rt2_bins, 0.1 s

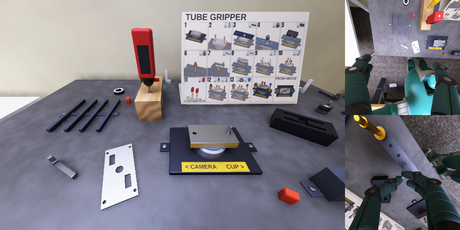R 297 -365 111, 0 0 -100, -80 59 0, 4, tips 0 -8 144, 12 10 145, -12 16 147. L 368 239 457, 0 0 -100, 0 -100 0, 126, tips 0 75 145, 12 -74 147, -12 -74 147. Base. Head 0 38. Camera 195 0 233, 79 0 -61, 0 -100 0

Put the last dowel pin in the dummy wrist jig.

0 132 148 129 128 129 138 255 128 128 128 128 128 128 128 128 128 128 128 128 128 128 128 0 128 128 128 128 128 128 128 128 128 128 128 128 128 128
